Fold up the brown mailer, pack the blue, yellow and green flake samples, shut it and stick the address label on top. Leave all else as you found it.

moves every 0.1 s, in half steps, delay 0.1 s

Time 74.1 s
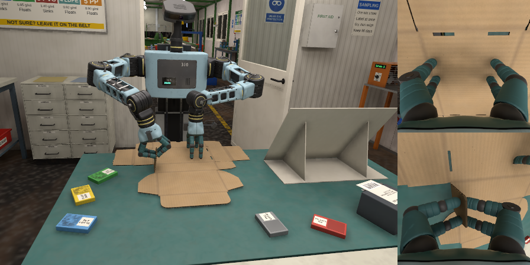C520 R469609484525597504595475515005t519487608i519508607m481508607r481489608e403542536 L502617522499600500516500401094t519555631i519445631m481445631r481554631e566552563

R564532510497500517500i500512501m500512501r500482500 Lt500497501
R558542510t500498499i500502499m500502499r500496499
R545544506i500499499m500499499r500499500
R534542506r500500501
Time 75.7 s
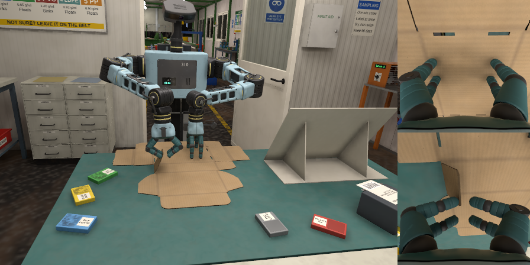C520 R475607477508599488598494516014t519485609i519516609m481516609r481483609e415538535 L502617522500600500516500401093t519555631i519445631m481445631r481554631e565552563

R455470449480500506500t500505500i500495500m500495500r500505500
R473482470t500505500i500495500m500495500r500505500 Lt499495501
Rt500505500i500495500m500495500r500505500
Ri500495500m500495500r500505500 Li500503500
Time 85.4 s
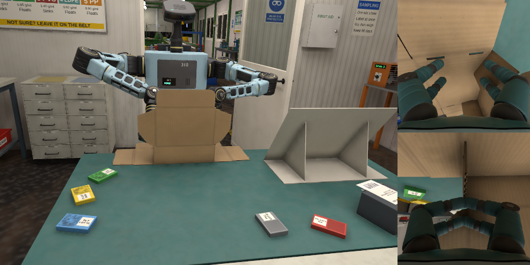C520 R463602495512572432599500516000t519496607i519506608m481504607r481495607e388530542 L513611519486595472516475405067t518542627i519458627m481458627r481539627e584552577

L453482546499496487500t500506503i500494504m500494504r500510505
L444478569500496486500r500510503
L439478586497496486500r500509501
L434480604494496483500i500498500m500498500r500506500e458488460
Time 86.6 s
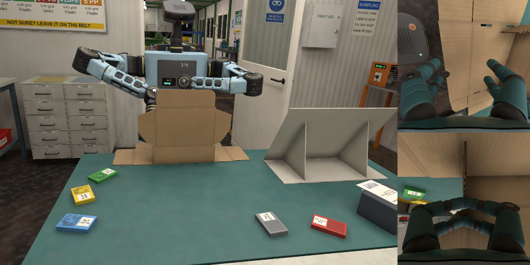C520 R463602495512572432599500516000t519496607i519506608m481504607r481495607e388530542 L493605549507593463516462409081t518548631i519451631m481451631r481549631e565551562

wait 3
L501502496
L500504494
hold
hold
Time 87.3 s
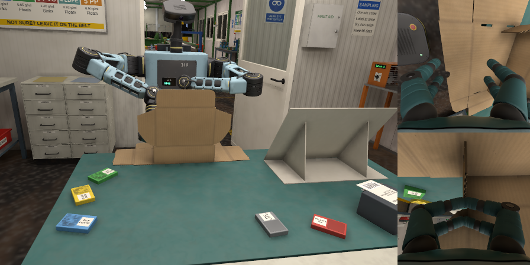C520 R463602495512572432599500516000t519496607i519506608m481504607r481495607e388530542 L492605549507593463516463409081t518548631i519451631m481451631r481548631e564551562

hold
L501506499
L500528508493500499500
L498556516486500497500
L498574516480500497500
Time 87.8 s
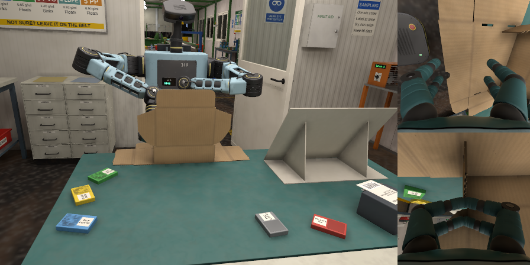C520 R463602495512572432599500516000t519496607i519506608m481504607r481495607e388530542 L492607550507592462516461409081t518548631i519451631m481451631r481548631e564551562

L500578508479500498500
L504562484482500498500
L507540465484502498500
L507512453489504500500
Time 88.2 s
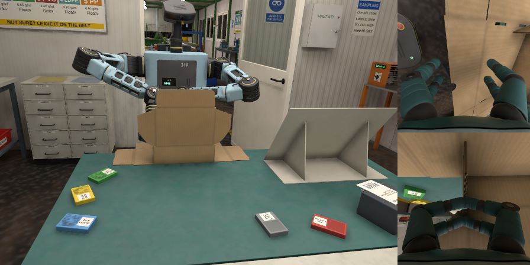C520 R463602495512572432599500516000t519496607i519506608m481504607r481495607e388530542 L492618550509587452515452414081t518548631i519451631m481451631r481548631e561556562

L506490452493506501500
L500464460497512506500
L495446466503516511500
L490436465513518518500
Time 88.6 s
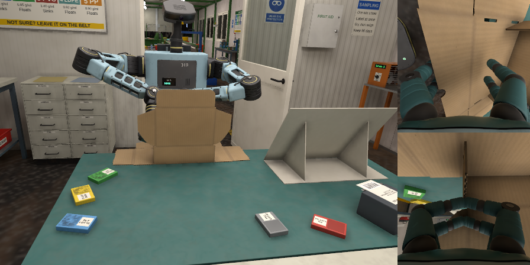C520 R463602495512572432599500516000t519496607i519506608m481504607r481495607e388530542 L493616544506586449512449415084t518548631i519448631m481449631r481548631e563555562

L488438459521518524500i500505501m500504501
L489448455531514526500
L488460453539508526500t500495498i500504501m500502500r500495498
L488472453547502524500t500495501i500511502m500507501r500492501
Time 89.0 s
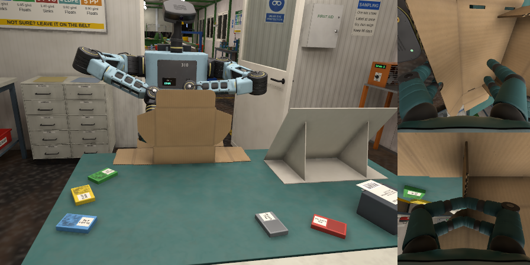C520 R463602495512572432599499516000t519496607i519506608m481504607r481495607e388530542 L491608539494590457509457410086t518548631i519446630m481450631r481548631e570549565

L485478450547496522500t500484500i500529500m500524499r500476499
L485482445539488520500t500475498i500546495m500542494r500461494
L486486438531482517500t500475496i500545491m500542491r500462490
L489492429517474509500t500511498i500491497m500491497r500516498
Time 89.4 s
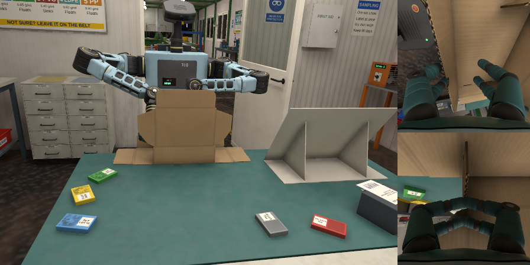C520 R463602495512572432599499516000t519496607i519506608m481504607r481495607e388530542 L489605532483597480515483403038t518527630i519473631m481473631r481520629e571549566

L493502428506472500500i500475498m500475498r500529502
L495514432496474487500i500468499m500468498r500530503
L498524438490480476500i500478497m500479497
L505530448485494467500i500487498
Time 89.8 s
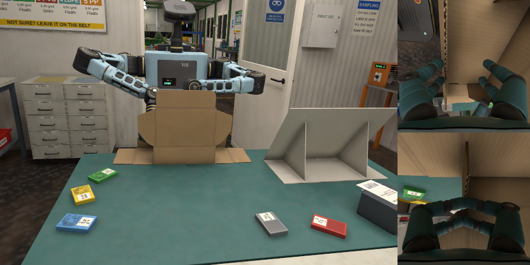C520 R463602495511572432599499516000t519496607i519506608m481504607r481495607e388530542 L488605522486597483527487405072t518542629i519454628m481451627r481539629e566549563

L514532458480508463500i500495499m500498500
L519532470478520466500i500501500m500505501
L523526480478524474500i500506501m500510502
L523508494489512491500i500509502m500513503
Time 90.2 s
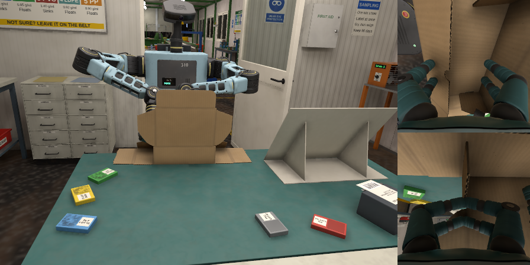C520 R463602495512572432599499516000t519496607i519506608m481504607r481495607e388531542 L490609516502597474521474406083t518543629i519443626m481442625r481543629e559548559

L524492507501494507500i500511503m500516504
L524476521510484521500i500513503m500518504e547492522
L521462533513484527500i500512502m500518503
L524448541513494518500i500510502m500516502
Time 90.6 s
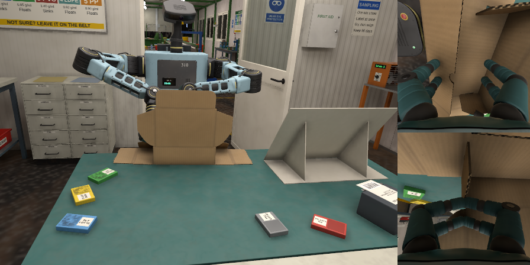C520 R463602495512572432599499516000t519496607i519506608m481504607r481495607e388531542 L493607518499597474523475406073t518543629i519453628m481451628r481543629e562547560

L531442543510504507500i500504501m500514501
L542440534511508492500i500499500
L554442526513506482500m500507499
L559456520513492485500m500501499
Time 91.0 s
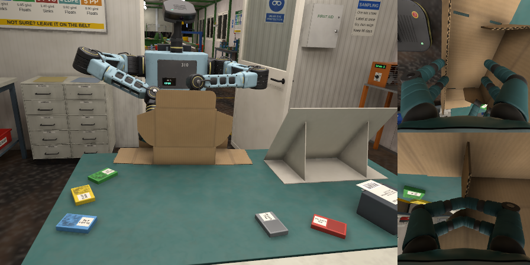C520 R463602495512572432599499516000t519496607i519506608m481504607r481495607e388530542 L498599524495598480523481405069t518543629i519458629m481464630r481543629e570544564

L565474520511476492500m500495499
L565490523510462501500m500492500
L563498524508454509500
L563502524508450511500
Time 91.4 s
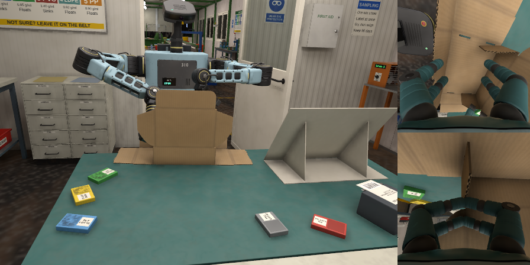C520 R463602495512572432599499516000t519496607i519507608m481504607r481495607e388530542 L508594527501599485534485407070t518543629i519457629m481460629r481543629e575541568

L562504523507448513500m500498500
L562506523507448513500
L562506523507448513500
L562506523507448513500
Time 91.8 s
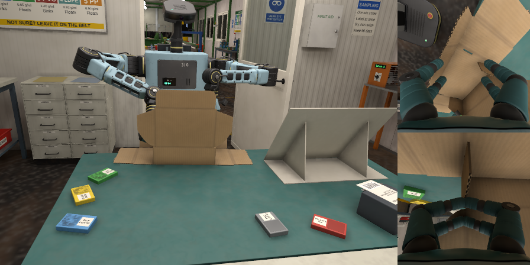C520 R463602495512572432599499516000t519496607i519507608m481504607r481495607e388530542 L517595531498599488559492419070t518543629i519457629m481458629r481543629e583542575

L562504523507448513500
L562504523507448513500e542500562
L562506523507448513500e542494565
Re504514496 L562506523507448513500e539496568
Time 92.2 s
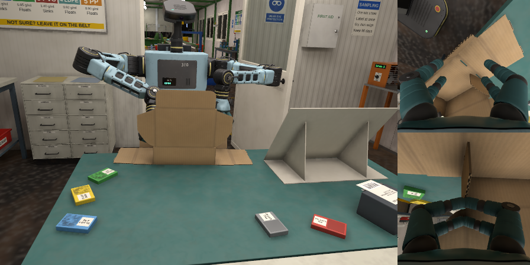C520 R463602495512572432599499516000t519496607i519507608m481504607r481495607e388530542 L527596535493599490579499439070t518543629i519457629m481458629r481543629e590543584

L562506523507448513500
L562504523507448513500
L562506523507448513500
L559514523507448513500
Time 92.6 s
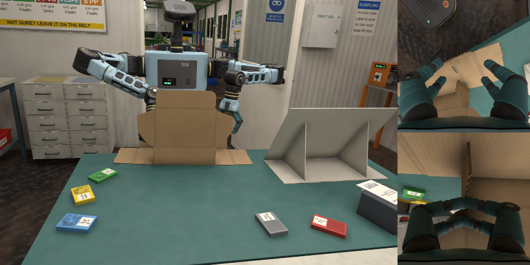C520 R463602495512572432599499516000t519496607i519507608m481504607r481495607e388531542 L537596538489599491593507463070t518543629i519457629m481458629r481543629e596543595

L556524523507448513500
L554546523507448513500
L548564523507448513500
L544580521507448513500
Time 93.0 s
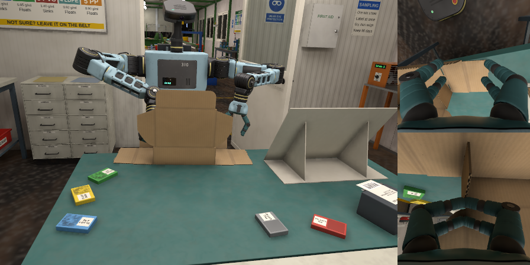C520 R463602495512572432599499516000t519496607i519507608m481504607r481495607e388531542 L545601542484598490598515490070t518543629i519457629m481458629r481543629e600543606

L539584520506450511500
L528564514503464509500
L517538509501478504500
hold
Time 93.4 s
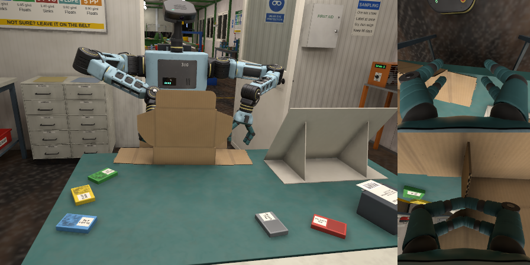C520 R463602495511572432599499516000t519496607i519506608m481504607r481495607e388531542 L551612545481597489597521514070t518543629i519457629m481458629r481543629e601545614

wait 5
L497500497
hold
hold
L496500499
hold
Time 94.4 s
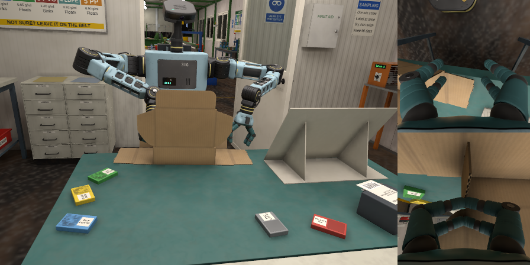C520 R463602495511572432599499516000t519496607i519507608m481504607r481495607e388531542 L552613545481597488596521517070t518543629i519457629m481458629r481543629e601545615

hold
hold
L500494475486500503500t500497495i500505492m500504492r500496492
L503486452470500504500t500486484i500515483m500514483r500486483
L506480432458500505500t500490494i500509498m500508498r500492498
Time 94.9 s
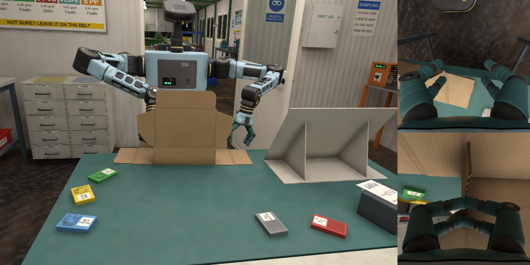C520 R463602495511572432599499516000t519496607i519507608m481504607r481495607e388531542 L551613545481597488596521516069t518543629i519457629m481458629r481542629e601545615

L508478422453500504500t500489497i500517496m500517496r500482496
L505480417453500504500t500496494i500503494m500503494r500496494
L501482409456500504500t500499494i500498494m500499494r500501494
L492492395467500504500t500500494i500496494m500497494r500504494
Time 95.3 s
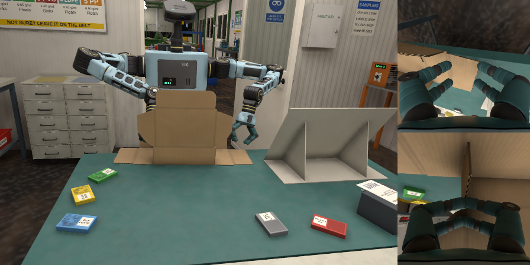C520 R463602495511572432599499516000t519496607i519507608m481504607r481495607e388531542 L552610534478592466596527511038t518528618i519474620m481474620r481526620e601545617

L482500380t500499499i500502498m500502498r500498498e485516416
L475506367489500500500t500490495i500516493m500516493r500484493e474518388
L470508358t500498499i500503499m500503499r500497499
L471512360t500495497i500508495m500508495r500492495
